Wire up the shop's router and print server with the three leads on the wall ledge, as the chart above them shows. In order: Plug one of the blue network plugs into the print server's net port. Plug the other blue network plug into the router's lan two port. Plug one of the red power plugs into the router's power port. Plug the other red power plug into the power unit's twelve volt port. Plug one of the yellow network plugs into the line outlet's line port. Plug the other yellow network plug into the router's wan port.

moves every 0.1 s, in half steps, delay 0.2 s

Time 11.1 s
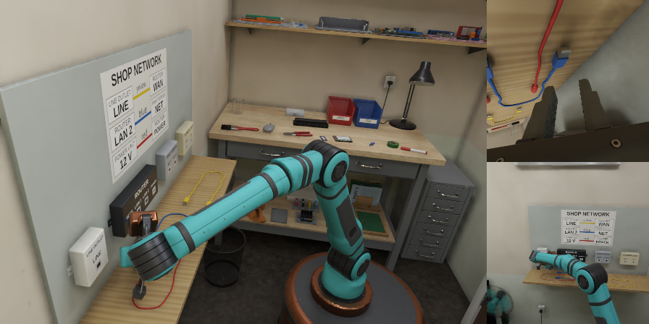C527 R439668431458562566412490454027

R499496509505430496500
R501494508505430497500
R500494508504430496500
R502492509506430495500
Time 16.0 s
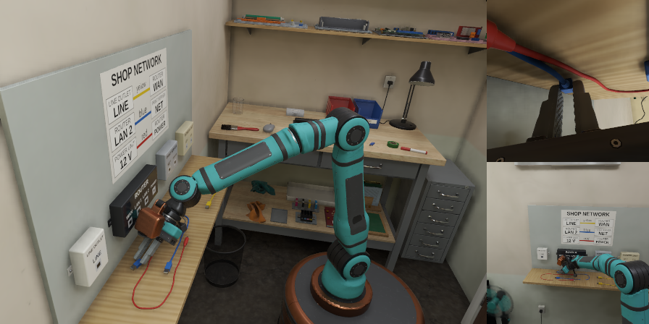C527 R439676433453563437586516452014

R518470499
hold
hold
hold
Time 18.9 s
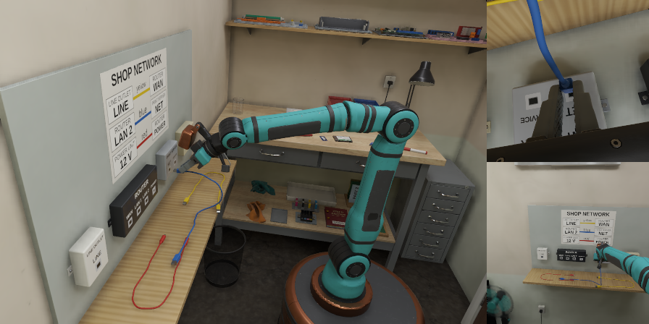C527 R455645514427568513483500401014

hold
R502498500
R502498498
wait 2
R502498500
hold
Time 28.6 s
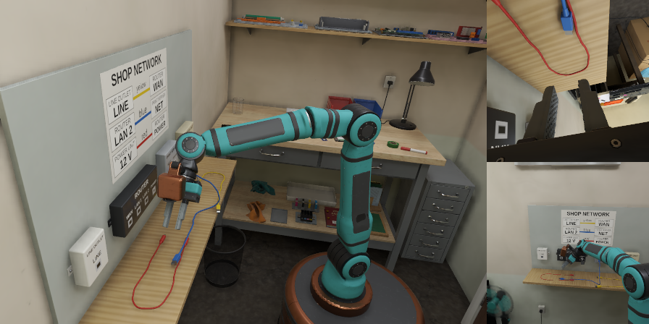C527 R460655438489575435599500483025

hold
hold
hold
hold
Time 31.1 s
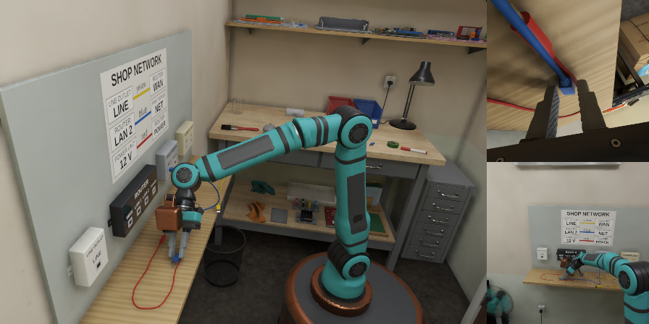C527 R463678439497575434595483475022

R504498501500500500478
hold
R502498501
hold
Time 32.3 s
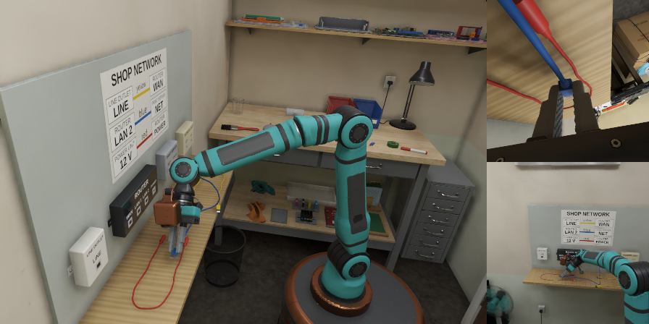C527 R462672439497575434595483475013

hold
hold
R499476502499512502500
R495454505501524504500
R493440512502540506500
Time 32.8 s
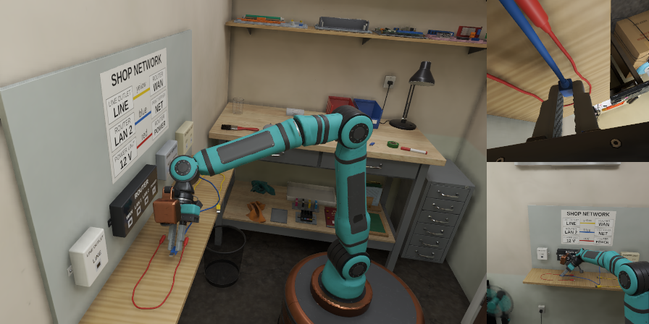C527 R462671439496575434595483474013

R489440518502550506500
R484450525503558507500
R481458529503564507500
R480464533505566509500
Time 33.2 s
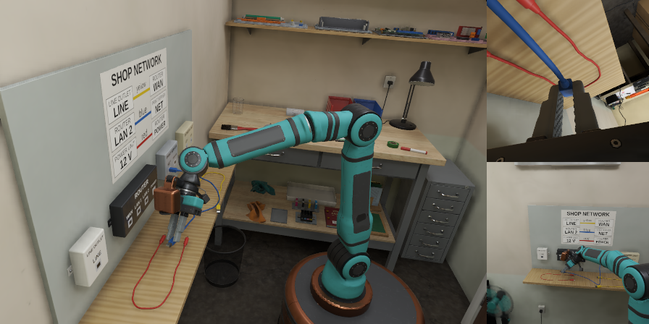C527 R460662442477575438585485450013

R481468536506568508500
R482470540507568508500
R483470542507568507500
R483470542508568506500
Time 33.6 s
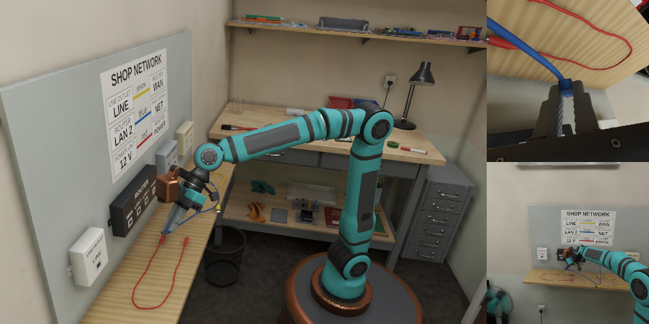C527 R456657447453576454561490421013

R483470542508568505500
R485468544509568504500
R485466546509566504500
R483466545509562505500
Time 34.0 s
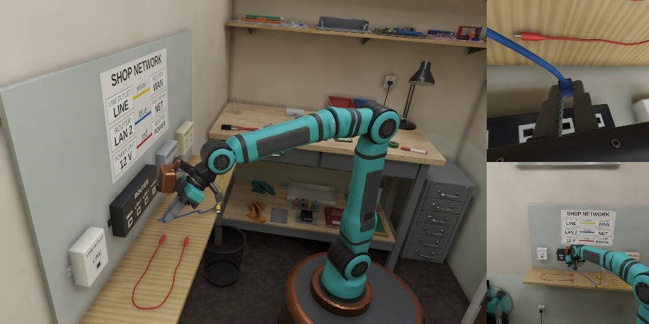C527 R453652454439576479526495404013

R480468543508556503500
R473474538506544503500
R468480530504532502500
R475488519504518500500
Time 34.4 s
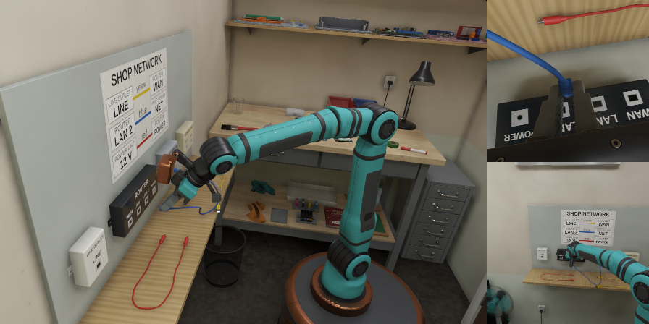C527 R450647461435576503494499400013

R487492511502510500500
hold
hold
hold
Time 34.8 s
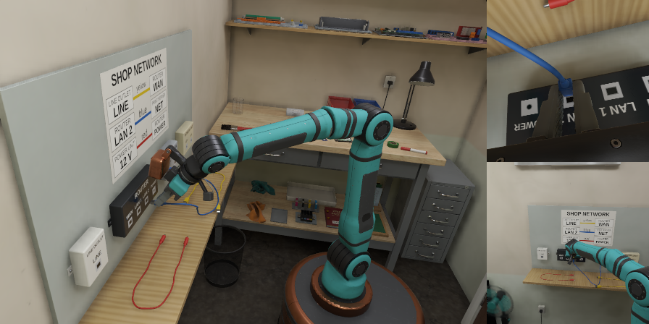C527 R446646463435575509486500401013

hold
R500498502
R496498503
R490498503
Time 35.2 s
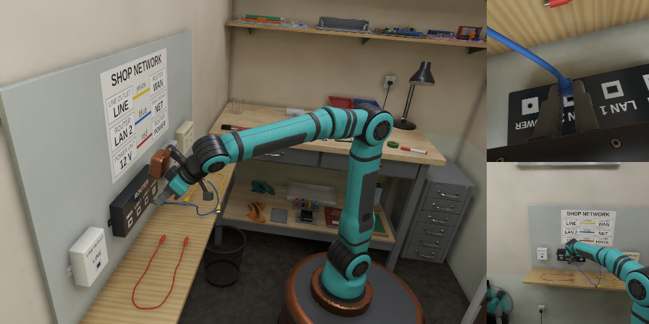C527 R446646463435575509486500401013

R488498504
R488498504
R488498504
R490498503
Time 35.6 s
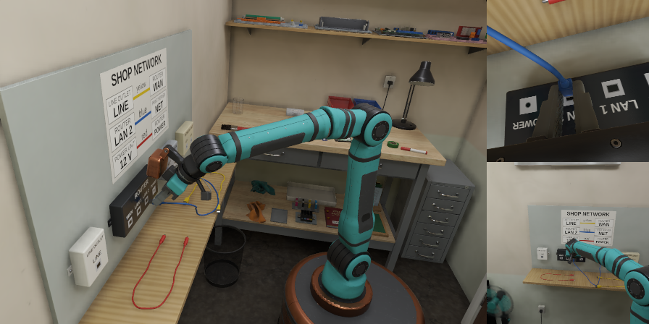C527 R444646464435575509486500401013

R490498503
R491496505
R488496504
R486500504500500502500
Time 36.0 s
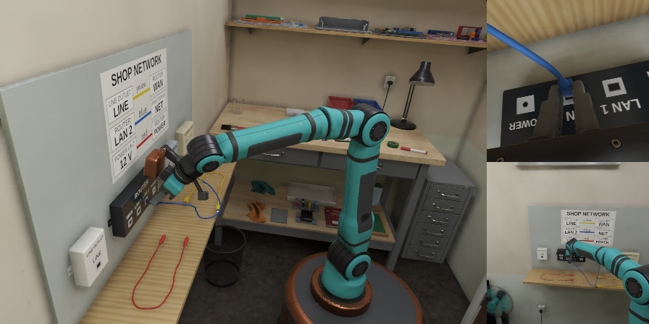C527 R442646464435575509486500401013

R484502504
R484502504501500504500
R484502504
R482502503
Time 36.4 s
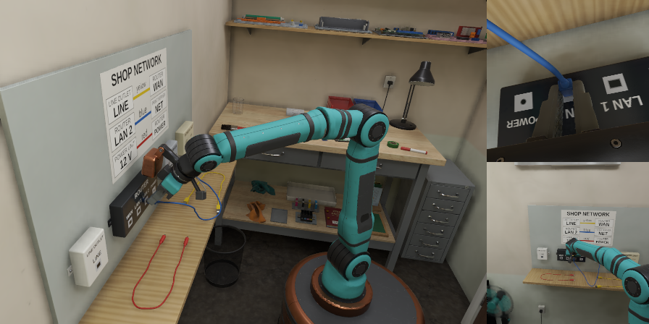C527 R441646464435575510486500401013

R482502503
hold
R490502503
R494502501
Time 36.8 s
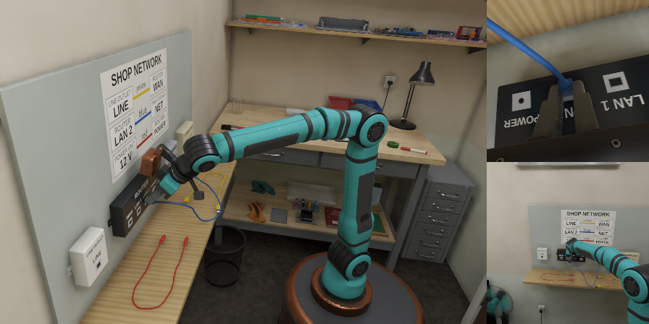C527 R440646464435575510485500401013

R498500500
hold
R498500502500500500500
hold
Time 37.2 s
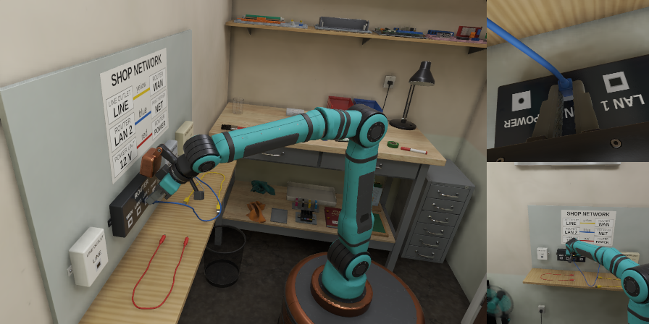C527 R440646464434575510485500401013

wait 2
R500500502498500500515
hold
R502500502
hold
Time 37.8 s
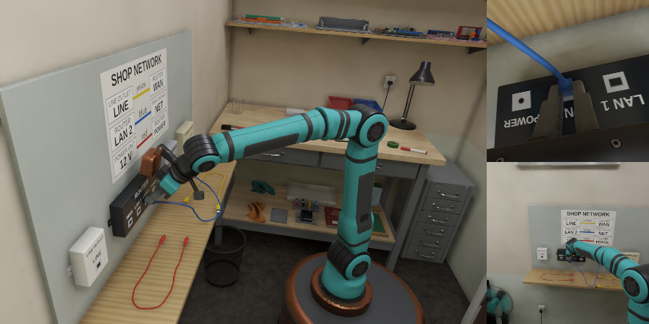C527 R439646464434575510485500401028

hold
hold
hold
R518486499500512502500
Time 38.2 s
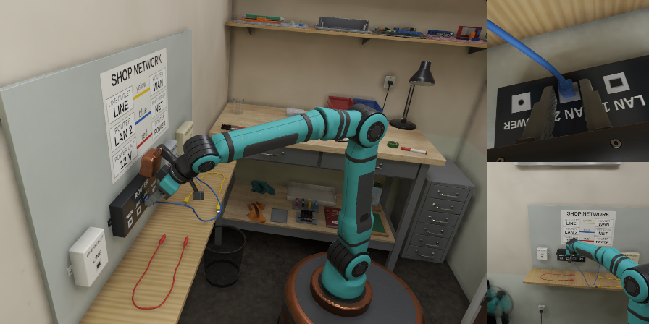C527 R440646464434575510485500401028

R534474499501526504497
R548464494501542506500
R551462491502554508500
R549468489502564508500
R544474486503570508500
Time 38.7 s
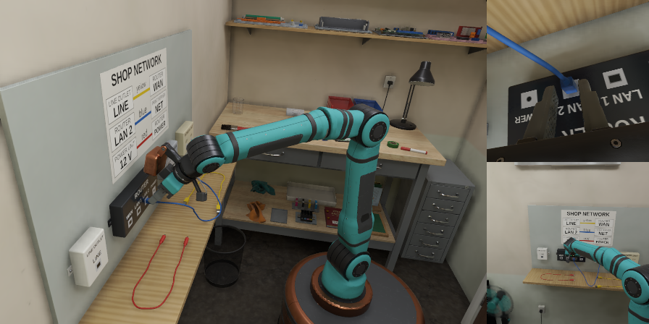C527 R445643464435573520470499405025

R535480486503572507500
R528486485504572507500
R522494486505572506500
R517502486505572506500
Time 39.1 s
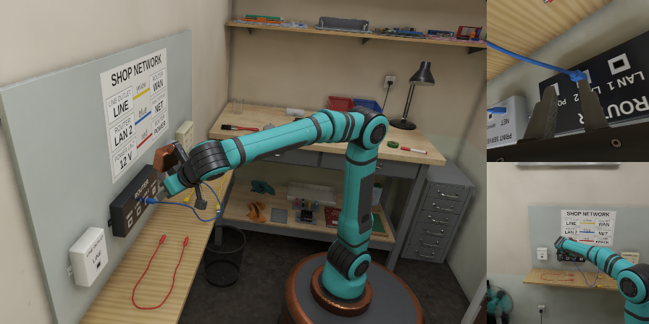C527 R451639461445570545436498423025

R509516487508572507500
R503534485508572506500
R495564484509572505500
R489592484507570503500
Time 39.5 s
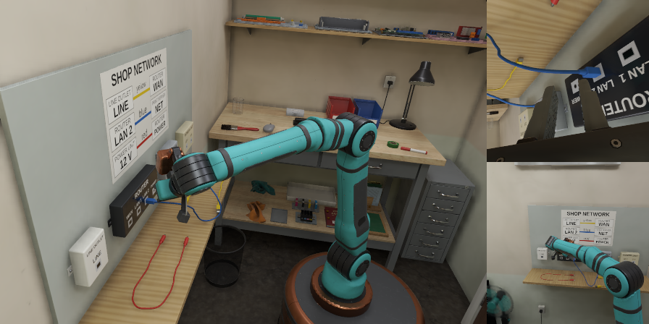C527 R454640459465567565411496456025

R485610487508560502500
R483614492506548501500
R486600500504532500500
R488578505502520500500
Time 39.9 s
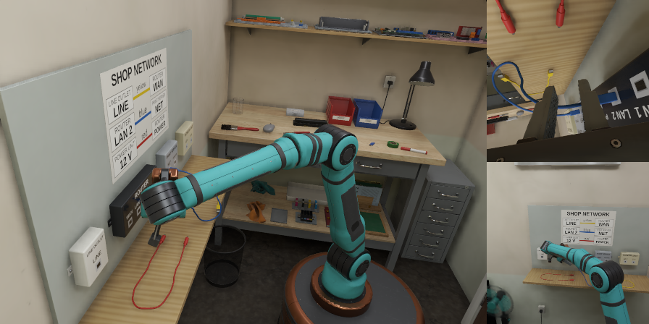C527 R452655456490564577400495492025

R494546506
hold
hold
hold
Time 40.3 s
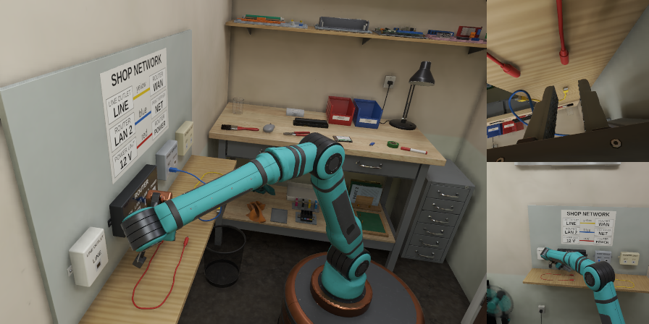C527 R449668456499562578400495503025

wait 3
R500498502
hold
hold
R502496502
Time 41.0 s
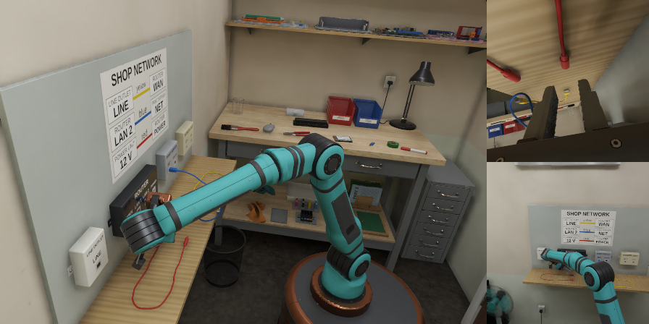C527 R449669456499562578400495503025

hold
hold
R502510510
R501526518
R501536524
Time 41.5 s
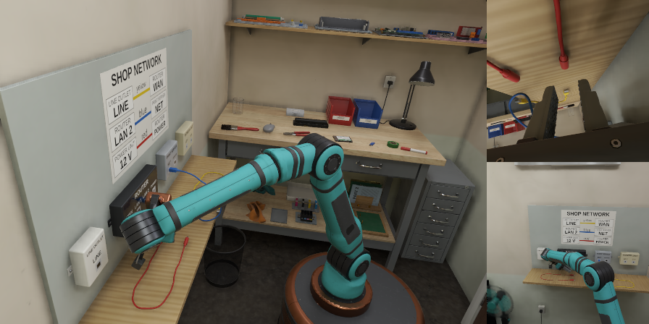C527 R449669456499562578400495503025

R501538526
R501532522
R503524518
R502514512498498500500
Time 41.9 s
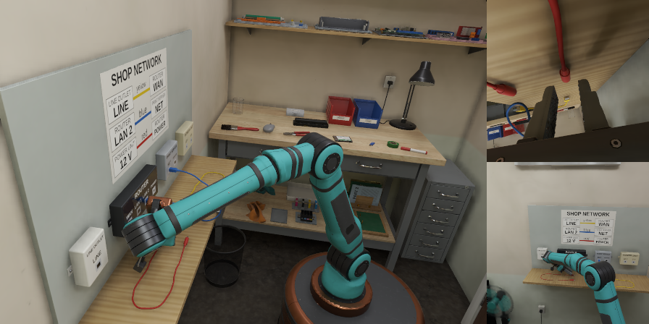C527 R449676460499562578400495503025

R502508508
hold
hold
hold
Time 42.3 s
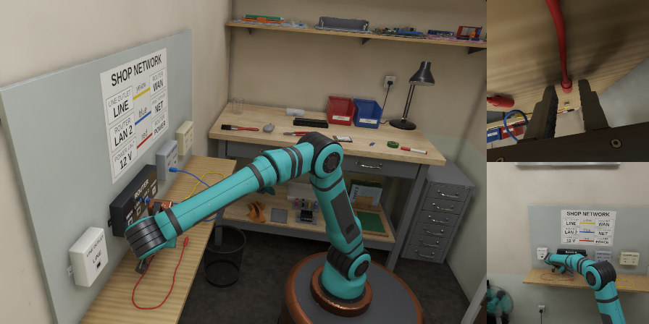C527 R449678462499563578400495503025

R502496502500500500475
hold
hold
hold
R504494500
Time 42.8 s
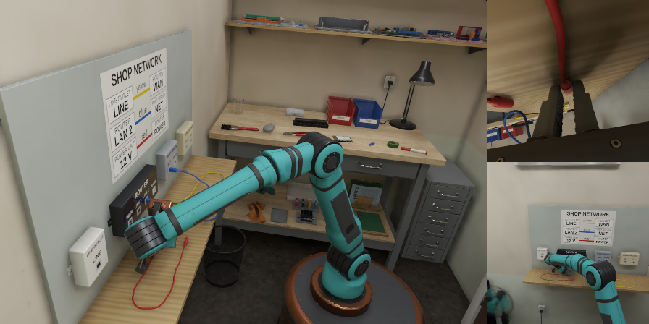C527 R449678462499563578400495503011

R508486500
R514474500
R520458499
R522458499
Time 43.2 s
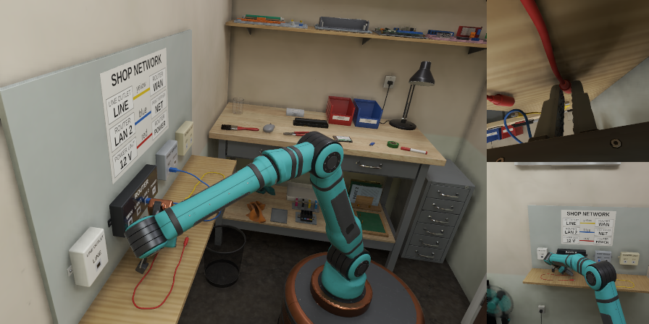C527 R450676462499563578400495503011

hold
hold
hold
hold
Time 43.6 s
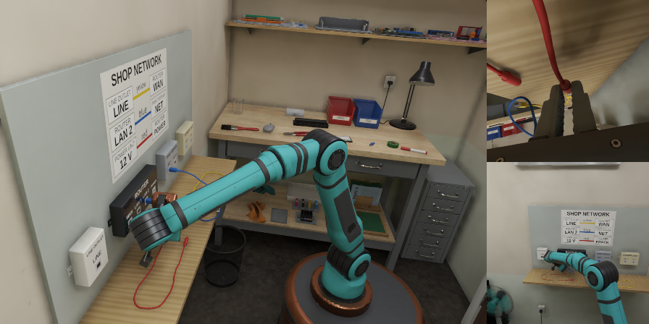C527 R452672461499563578400495503011

R508470502500490500500
R514442502500480500500
R526410506500464500500
R532392511500452500500
R535386519500442498500
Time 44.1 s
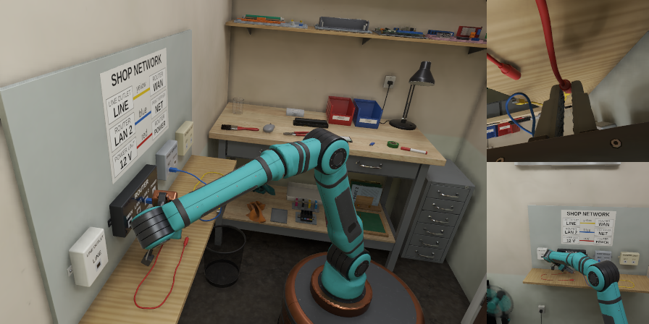C527 R453666461494563578400496496011

R535388521500438498500
R529402523500434498500
R524420523500432500500
R517442525500432500500
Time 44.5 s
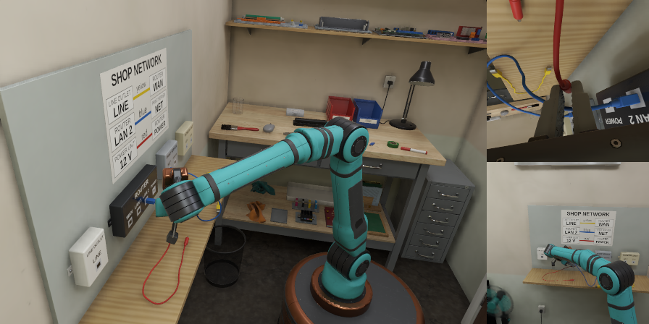C527 R459648464470563572407497464011

R510460527500432500500
R502476528501432498500
R495490530501432498500
R486504532500432500500
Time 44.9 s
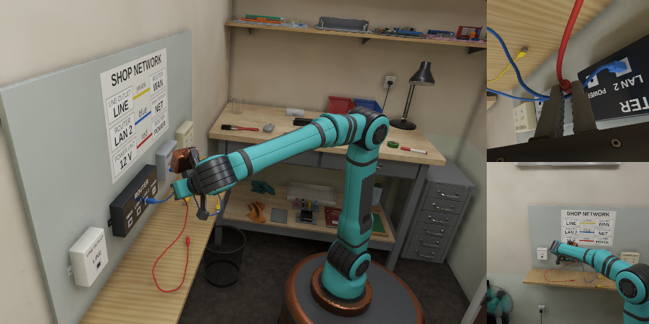C527 R461639468446563555428498431011

R476514534500432500500
R462526538500436500500
R452532537501444502500
R446530532501458502500
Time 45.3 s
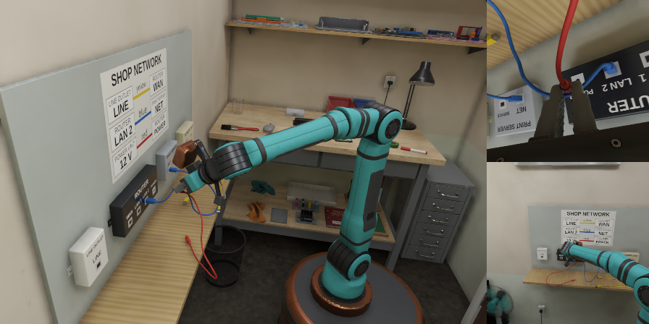C527 R458640473429564531460500408011

R449522525501474502500
R465510516500486500500
R481504510
hold
